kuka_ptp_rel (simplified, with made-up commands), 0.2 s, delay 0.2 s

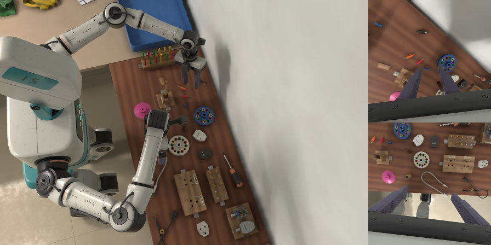R joints 118 36 -94 102 -65 97 -113, 417 -140 292, 0 0 -100, 0 -100 0, 128. L joints 103 26 -118 58 -54 68 71, 620 175 133, 6 -28 -96, 74 -63 23, 50. Torso joints 291. Base. Camera 366 -513 1514, 12 34 -93, 98 -19 6

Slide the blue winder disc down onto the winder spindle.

L: PTP_REL {A1 0.80, A2 -3.29, A3 -1.30, A4 1.75, A5 -3.99, A6 -2.14, A7 -0.59}
